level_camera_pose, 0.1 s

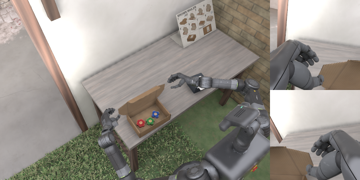R 202 1152 868, -78 59 -18, -36 -20 91, 32, tips 15 24 124, 21 70 125, 4 70 125, -13 71 122, -28 73 109. L -154 1157 656, 49 56 67, 71 19 -68, 32, tips 15 -23 124, 21 -70 125, 4 -70 125, -12 -71 121, -28 -73 109. Base. Camera 2153, -3 81 58, 100 3 0
R551788467422559482464480591032t500500500i500500500m500500500r500500500l500500500 L462789414549556567571519432032t500500500i500500500m500500500r500500500l500500500 B500500500

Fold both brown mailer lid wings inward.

R549789470419556483467481593032 L461789414549556567571519432032
